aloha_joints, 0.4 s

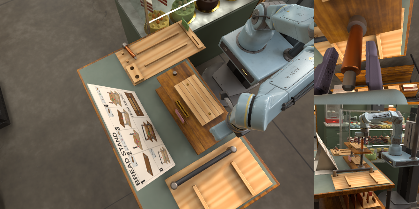R joints -62 48 -60 69 -108 -100 128, 557 333 242, 1 0 -100, -100 0 -1, 42. Torso joints 524. Base. Camera 798 332 853, -11 -30 -95, -87 48 -5
[-1.086, 0.843, -1.048, 1.207, -1.890, -1.749, 2.239, 0.59, 0.524, 0.000, 0.000, 0.000]

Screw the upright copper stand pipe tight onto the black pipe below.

[-1.099, 0.782, -1.044, 1.316, -1.820, -1.643, 2.208, 0.59, 0.524, 0.000, 0.000, 0.000]
